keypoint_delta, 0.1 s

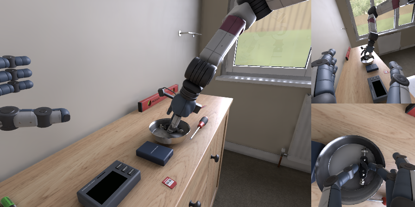R 51 290 543, -34 90 28, 25 -20 95, 22, tips 0 -21 143, 23 78 145, 0 19 146, -23 77 145. L -189 64 243, 64 7 77, 72 29 -63, 126, tips 0 76 145, 23 -74 147, 0 -74 147, -23 -74 147. Camera 326, -1 34 94, 100 2 0

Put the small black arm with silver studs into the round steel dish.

R500501500499500496501498504t500497501i500500500m500500500r500500500 L500500500
